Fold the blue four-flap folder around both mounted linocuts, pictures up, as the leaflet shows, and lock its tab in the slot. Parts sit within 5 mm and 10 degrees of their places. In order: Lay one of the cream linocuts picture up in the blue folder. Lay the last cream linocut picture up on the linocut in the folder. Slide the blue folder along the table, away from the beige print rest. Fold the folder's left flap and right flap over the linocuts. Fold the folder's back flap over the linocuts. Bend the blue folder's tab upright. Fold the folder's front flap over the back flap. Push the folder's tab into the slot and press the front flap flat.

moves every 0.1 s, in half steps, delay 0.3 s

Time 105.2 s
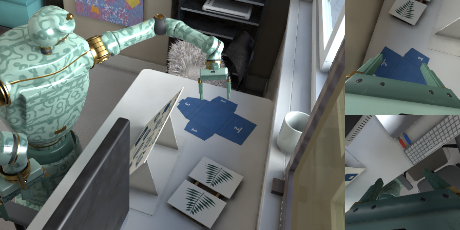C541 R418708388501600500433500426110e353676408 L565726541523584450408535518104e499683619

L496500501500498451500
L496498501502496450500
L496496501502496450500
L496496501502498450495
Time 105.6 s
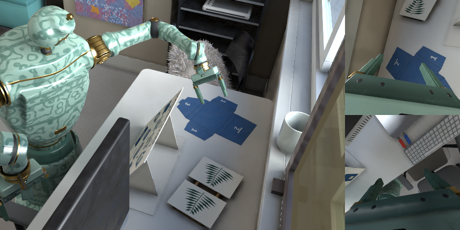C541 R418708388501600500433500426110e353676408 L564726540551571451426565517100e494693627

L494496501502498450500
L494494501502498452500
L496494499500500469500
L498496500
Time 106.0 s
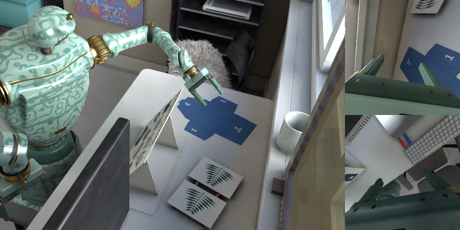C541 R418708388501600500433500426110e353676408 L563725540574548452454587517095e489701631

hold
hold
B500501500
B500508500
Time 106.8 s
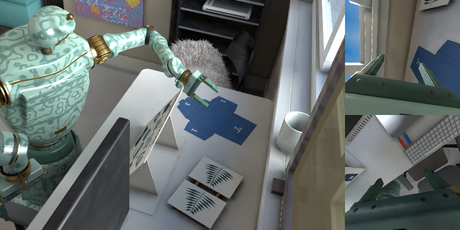C541 R419708389501600500433501426110e356676411 L563724541581534453471594518095e491704635

B499549500
B499544500
B499534501
B499520500
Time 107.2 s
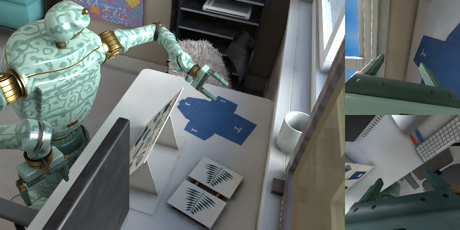C541 R433708404501600500433500426110e369676426 L576724556581534453470594517095e503704650

hold
hold
hold
hold
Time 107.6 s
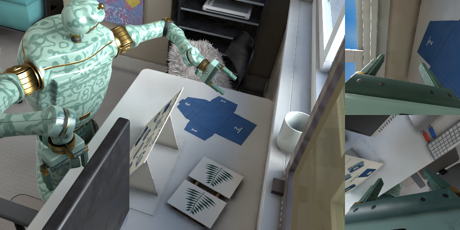C541 R441708413500600499433500426110e375676433 L584725566581534453470594517095e509704657

hold
L500498500
L504498499498500499500
L508498500493502498500
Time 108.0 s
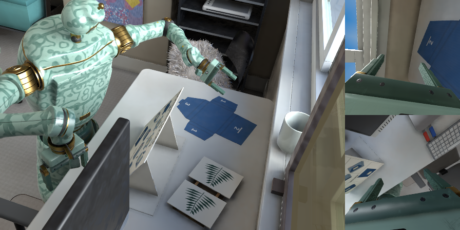C541 R440708413501600499433500426110e375676433 L584724566581534453470594517095e509704657

L515496500489502497500e496516501
L518496500487502497500e496520501
L519498495484504496500e497526497
L521498493484508494500e497528497
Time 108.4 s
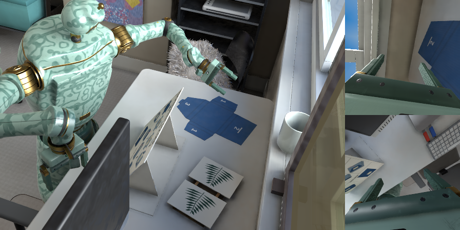C541 R440708413501600500433500426110e375676433 L585724565581532451471595515095e509705657

L521500486482510492500e499532494
L519504479482514492500e503536487
L515504468482518492500
L508508459482522492500
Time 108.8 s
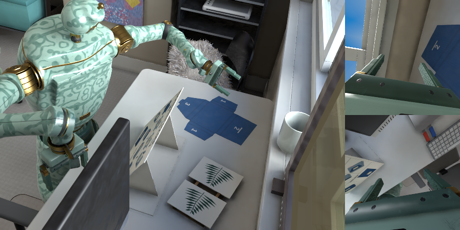C541 R440708413501600500433500426110e375676433 L589724564580523445475597505095e509710656

L501510446482526492500
L494512434484530492500e518538465
L483514422487534491500e523530459
L472514412490538492500
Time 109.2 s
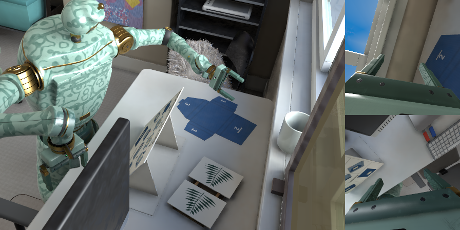C541 R440708413501600499433500426110e375676433 L592726556572511432480598495095e511719651

L462514404494542491500
L453514401498546490500
L445514402502546491500e533506442
L438514408506548490500
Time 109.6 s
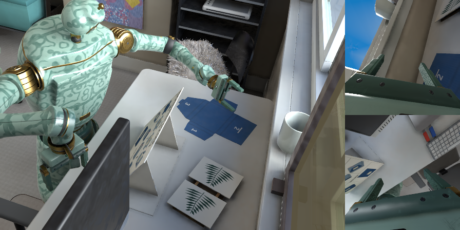C541 R440708413501600499433500426110e375676433 L588729538553501415484598491095e516725641

L436516415510546491500
L438516427512544491500
L444516440514540490500
L449516451517536492500
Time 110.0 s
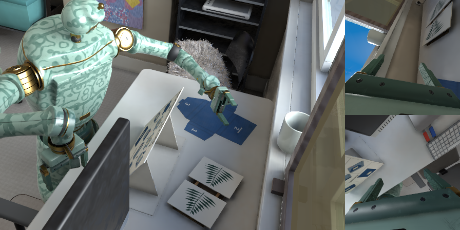C541 R440708413501600499433500426110e375676433 L576732518521500402489599498095e523725629

L455514462516532492500
L464512472516528492500e520474466
L472512480515522494500e517474471
L483508488513516495500e511478479
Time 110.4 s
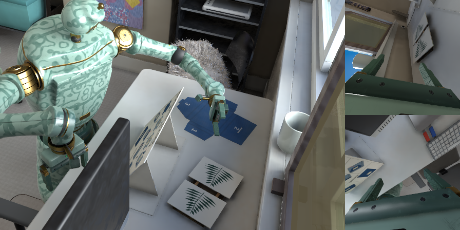C541 R440708413501600499433500426110e375676433 L564736505494510401497599511095e528722620

L486504493509512496500e508486484
L491502496e506492490
L498502499502502500500
hold
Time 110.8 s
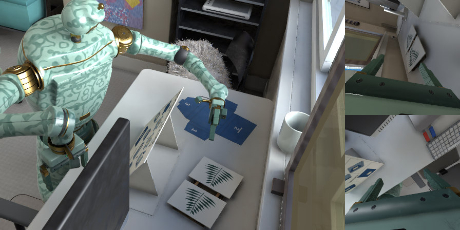C541 R440708413501600499433500426110e375676433 L559738502480521404504598521095e531717615

hold
hold
L489522490500504500500
L480544478500508500500
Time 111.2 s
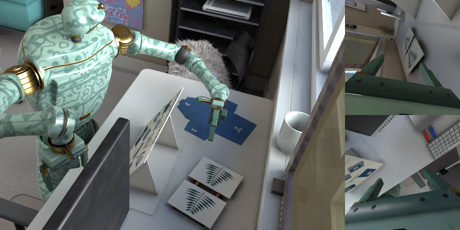C541 R440708413501600500433500426110e375676433 L558739501478522405505597522095e531717614

L480550468500508500500
L484542467500506500500
L485532467
L487526464
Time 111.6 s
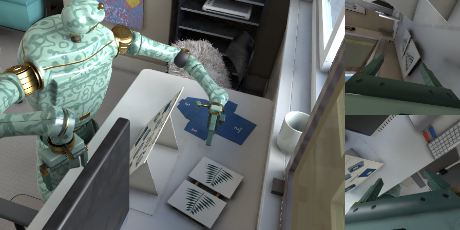C541 R440708413501600500433500426110e375676433 L555746497474522406506597522095e531721609

L488518460
L489510457
L490502461
L491500471
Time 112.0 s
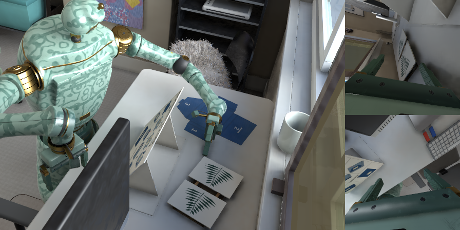C541 R440708413501600499433500426110e375676433 L553752489472522406506598521095e530725601

L494498483
L499498494500500500471
L504498499
L504498499500500500460
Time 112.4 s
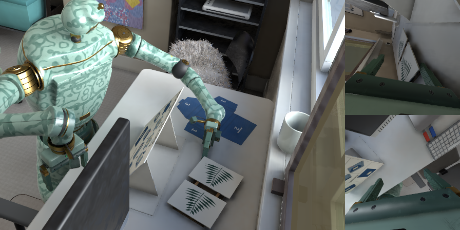C541 R440708413501600500433500426110e375676433 L551752483473522406506597521095e529725596

L504496499500500500467
L506496499500500500460
L504496499500500500467
L502496500
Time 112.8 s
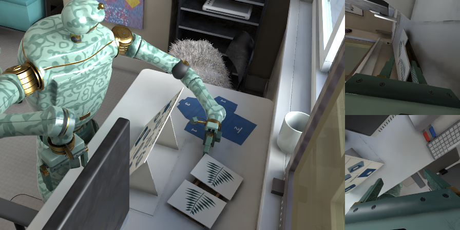C541 R440708413501600500433500426110e375676433 L552752482472522406506597521033e529725595

hold
L500494502
L500472508
L499448519500498498500
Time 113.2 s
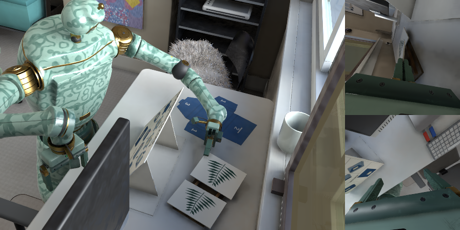C541 R440708413501600500433500426110e375676433 L553752482472522407506597522003e529725594

L497438544
L496440567
L496442581498498500500
L494442590
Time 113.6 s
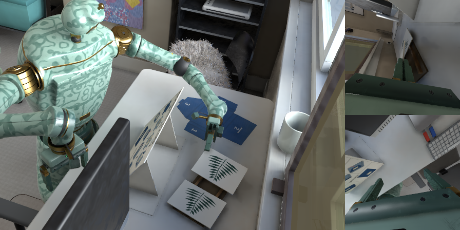C541 R440708413501600500433500426110e375676433 L553744486474523406506597522003e531720601

L495444594500498500500
L495448588
L496466557498500500500
L497486521
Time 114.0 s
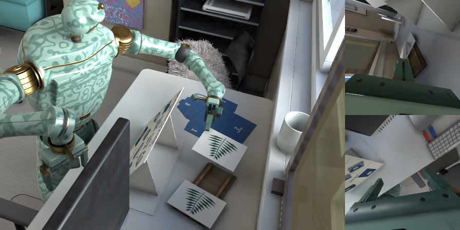C541 R440708413501600500433500426110e375676433 L552732505476523406506597522003e530713621

hold
hold
hold
hold
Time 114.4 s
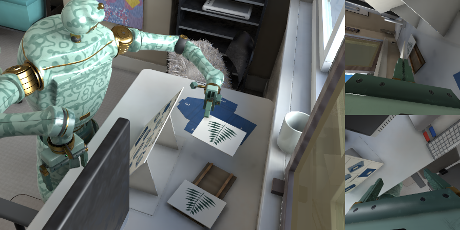C541 R440708413501600500433500426110e375676433 L552728512476523406505597522003e529710627

L500498498500498500500
L501498496500496500500
L502498493500494498500
L503500489500490498500e502490500
L502500485500486500500e504486499
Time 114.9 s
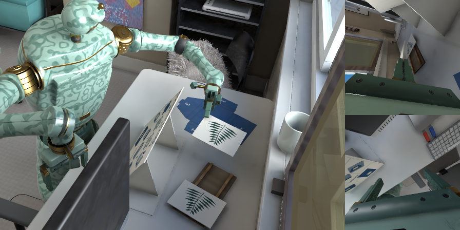C541 R440708413501600500433500426110e375676433 L552728511477523405505597522003e529710627

L506498482500484498500e503490497
L508500482500480498500e503488497
L510500481500478498500e504478499
L508500484500476498500e505476497
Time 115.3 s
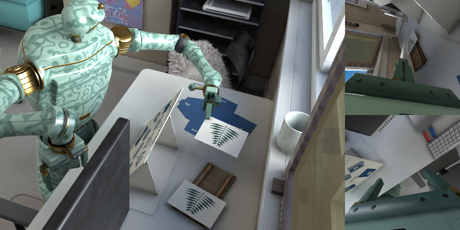C541 R440708413501600500433500426110e375676433 L553728508486523404504597522003e529708627

L509502485500474498500e505470497
L510504489500474498500
L513506493501472498500
L514512497502468500500e506476490
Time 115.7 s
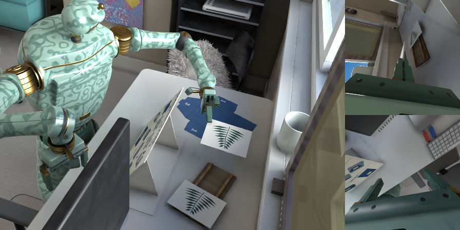C541 R440708413501600500433500426110e375676433 L555729504503522403501597523003e530703626

L516516504500464498500e502496493
L516524513501460498500e500516498
L516524521501456498500e499526496
L512528530504456499500
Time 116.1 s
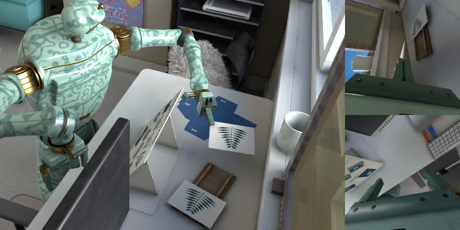C541 R440708413501600500433500426110e375676433 L558731503526523406497597523003e531699624

L509528537501456498500
L507528544501458498500e500518492
L502528551501458498500e502510491
L498526558501460498500e502506491
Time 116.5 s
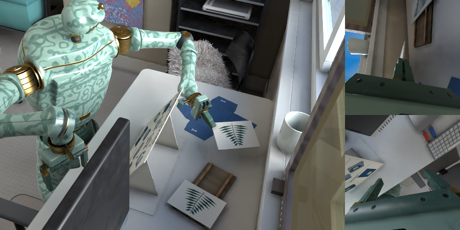C541 R440708413501600500433500426110e375676433 L561737509554523419491597522003e531704624

L495524563501460498500e501508496
L494520565500462500500e500504494
L488516567500464500500e501500496
L485510565501468498500e501498498
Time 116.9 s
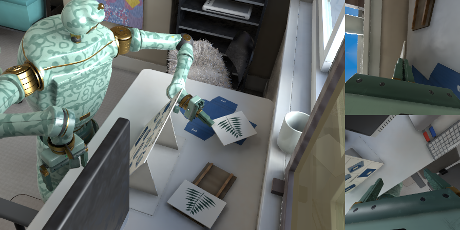C541 R440708413501600500433500426110e375676433 L561743520575524439486597520003e531706622

L483506564501472498500e500500502
L482500560502476500500e500494502
L483494556502478500500e500494506
L483490549500482500500e498492507
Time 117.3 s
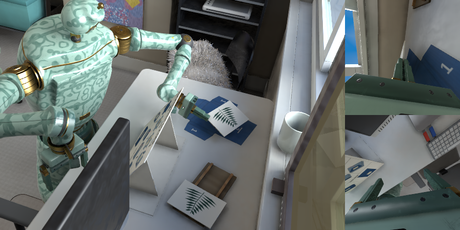C541 R440708413501600500433500426110e375676433 L558746536588524460481597517003e531706622

L483490541500486498500e500492506
L485490532500490498500e500494506
L489492523500494500500e498496507
L493492514500496500500e499496504
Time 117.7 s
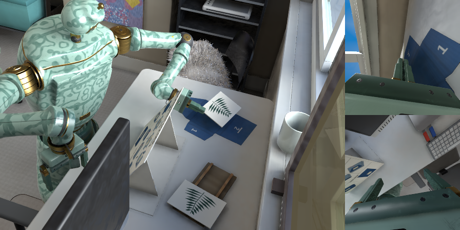C541 R440708413501600500433500426110e375676433 L555745545592525470479597515003e531704624

hold
hold
hold
hold
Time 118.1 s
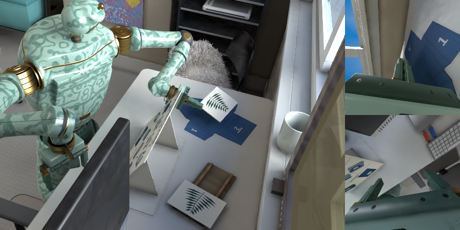C541 R440708413501600500433500426110e375676433 L553743549593525473479597515003e531703625

L490516500504500509500
L482532500509502518500
L487534497512502524500
L499528496514500523500
L505520497513500519500
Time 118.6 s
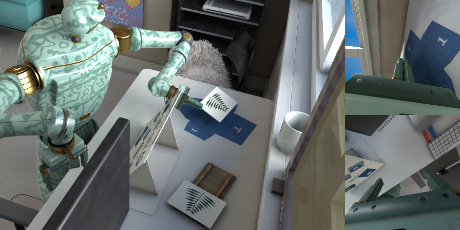C541 R440708413501600500433500426110e375676433 L552746549592530473474595517003e531703625

L503512497509500512500
L501504498504500507500
hold
hold
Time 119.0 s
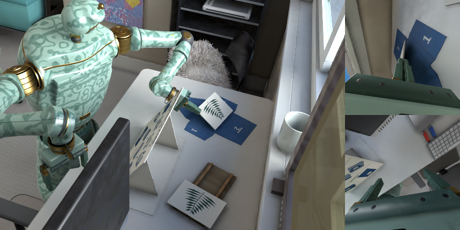C541 R440708413501600500433500426110e375676433 L552752548586545476461588526003e531702624

hold
L499502502
L499506502502500500513
L499510502505500505500
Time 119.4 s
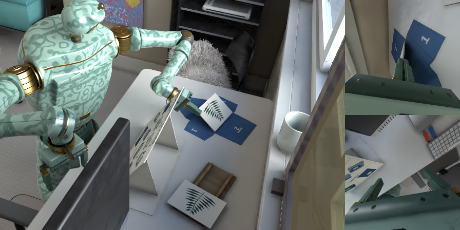C541 R440708413501600500433500426110e375676433 L552752547585547477459587527003e531701624

L497514503509500512515
L495518503511500518500
L493522504511500520506e503486495
L495524503513502519500
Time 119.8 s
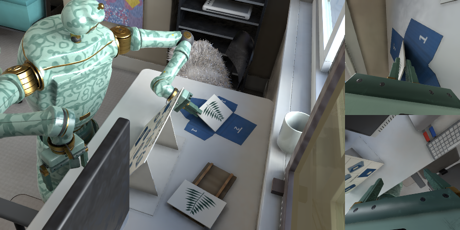C541 R440708413501600500433500426110e375676433 L552754548583551479456584530026e532701623

L495524503513502519500
L493518504513500519500
L489512507510500516500
L477506516507500511500
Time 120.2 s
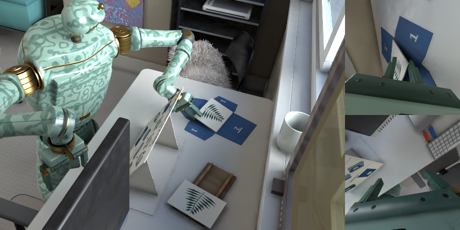C541 R440708413501600500433500426110e375676433 L551760548575564483445574538032e532699622

L465498525504500507532
L472476519
L484454510500500502540
L495444503502500501532
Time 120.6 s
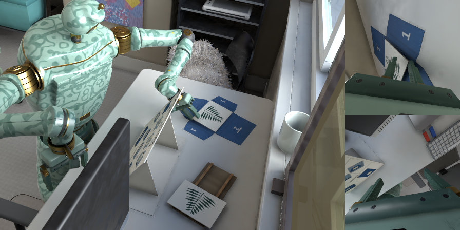C541 R440708413501600500433500426110e375676433 L547761551569571487439567542038e532698624

L498440500
L496460501
hold
L500498500
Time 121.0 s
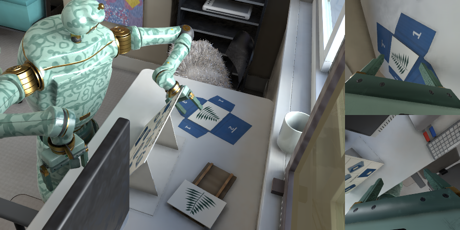C541 R440708413501600500433500426110e375676433 L545750553568572488438566543096e531694626

hold
hold
L501498498498500499500
L504500491494500500500
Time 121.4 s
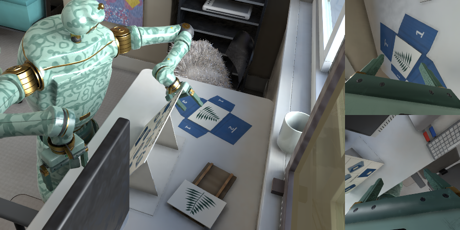C541 R440708413501600500433500426110e375676433 L545748553569572488438566543096e531694626

L505500480488500501500
L511498468484502502500
L514494457478504503500
L518492446472504503500
